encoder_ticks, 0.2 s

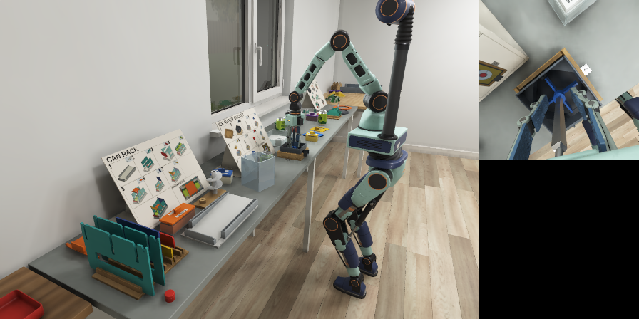R joints -35 31 -15 121 15 30 22, 410 159 63, 0 0 -100, -22 -98 0, 57. Torso joints 361. Base. Camera -418 1672 620, 59 -72 -35, -78 -63 -2
1646,2397,1880,3420,2220,2393,2297,57,361,0,0,2048

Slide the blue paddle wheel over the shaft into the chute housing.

1637,2373,1869,3420,2209,2417,2307,57,361,0,0,2048
